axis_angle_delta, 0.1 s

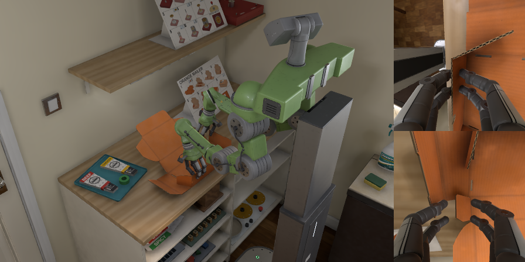R 543 -120 92, 15 1 -99, 0 100 1, 43, tips 18 -29 147, 18 30 147, -18 29 147, -18 -29 146. L 396 104 50, -35 0 -94, 94 0 -35, 0, tips 18 5 145, 18 -8 146, -18 -8 146, -18 6 145. Base. Camera -556 1216 1357, 53 -62 -58, -76 -65 0

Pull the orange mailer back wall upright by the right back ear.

right position: 0.0 0.1 -1.7; rotation: -0.83 -0.55 0.02 0.2; gripper: 4.3; thumb: 0.0 -0.1 0.0; index: 0.0 0.0 0.0; middle: 0.0 0.0 0.0; ring: 0.0 0.0 0.0
left position: -0.1 0.0 -0.2; rotation: -0.09 0.99 -0.04 0.5; gripper: 0.0; thumb: 0.0 -2.1 -1.2; index: 0.0 3.7 -2.7; middle: 0.0 3.7 -2.6; ring: 0.0 -3.2 -2.1
base: 0.0 0.0 0.0
